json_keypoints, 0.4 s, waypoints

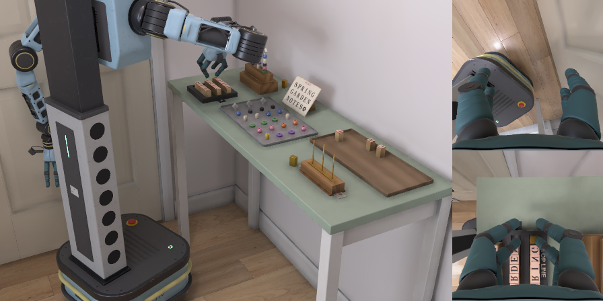R 433 -69 884, 16 44 -88, 94 -34 0, 24, tips 19 -20 131, 19 20 132, -19 20 132, -19 -20 131. L -46 348 465, 0 0 -100, 70 71 0, 112, tips 19 66 131, 19 -66 131, -19 -66 131, -19 66 131. Base. Camera -991 -1531 1626, 63 62 -47, 69 -72 -1
{"right": {"points": [414.0, -121.9, 990.2, 412.2, -61.6, 884.1, 453.9, -76.9, 884.0], "thumb": [18.6, -20.2, 131.3], "index": [18.6, 20.4, 131.6], "middle": [-18.6, 20.4, 131.7], "ring": [-18.6, -19.9, 130.8]}, "left": {"points": [-45.6, 347.7, 585.2, 0.0, 394.7, 465.0, -92.0, 300.6, 465.3], "thumb": [18.5, 66.1, 131.0], "index": [18.6, -66.1, 131.0], "middle": [-18.6, -66.1, 131.0], "ring": [-18.6, 66.1, 131.0]}, "base": [0.0, 0.0, 0.000]}

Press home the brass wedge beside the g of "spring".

{"right": {"points": [426.6, -125.5, 975.5, 426.3, -66.0, 869.3, 464.6, -80.1, 869.1], "thumb": [18.6, -18.1, 130.3], "index": [18.6, 18.4, 130.6], "middle": [-18.6, 18.4, 130.7], "ring": [-18.6, -19.6, 130.6]}, "left": {"points": [-45.2, 349.5, 584.4, 0.9, 395.4, 463.9, -92.0, 302.1, 464.8]}}
